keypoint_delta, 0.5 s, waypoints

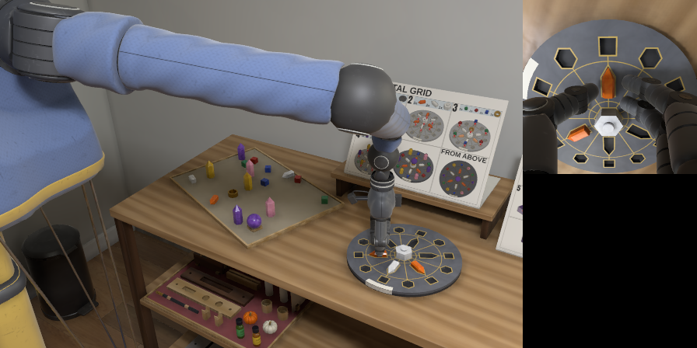R 251 928 1251, 0 100 0, 18 0 98, 28, tips 0 -26 176, 15 25 178, -15 25 178. Base. Camera 981, -3 48 87, 100 7 0

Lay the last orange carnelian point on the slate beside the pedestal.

R440440540518500496482500504t500499500i500501500m500501500 B500501500
